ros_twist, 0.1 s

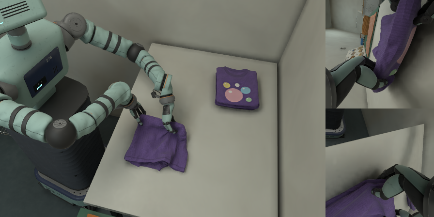R 481 88 42, 57 -29 -77, -18 87 -46, 17, tips 13 25 104, 18 54 105, 3 55 105. L 623 116 48, 50 6 -87, -20 98 -5, 12, tips 13 -27 105, 18 -52 106, 4 -52 105. Base. Camera 866 -495 1018, -27 55 -79, 90 44 0

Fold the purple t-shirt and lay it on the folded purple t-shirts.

right_twist: {linear: {x: -0.006, y: 0.019, z: 0.006}, angular: {x: 0.07, y: 0.05, z: 0.00}}
right_gripper: {position: 0.027}
right_thumb: {thumb_x: 0.005, thumb_y: -0.036, thumb_z: -0.005}
right_index: {index_x: 0.000, index_y: 0.035, index_z: 0.003}
right_middle: {middle_x: 0.000, middle_y: 0.043, middle_z: 0.002}
left_twist: {linear: {x: -0.005, y: 0.015, z: 0.001}, angular: {x: 0.00, y: 0.00, z: 0.00}}
left_gripper: {position: 0.023}
left_thumb: {thumb_x: -0.002, thumb_y: 0.052, thumb_z: -0.006}
left_index: {index_x: -0.002, index_y: -0.046, index_z: 0.002}
left_middle: {middle_x: 0.000, middle_y: -0.036, middle_z: -0.001}
cmd_vel: {linear: {x: 0.000, y: 0.000}, angular: {z: 0.00}}
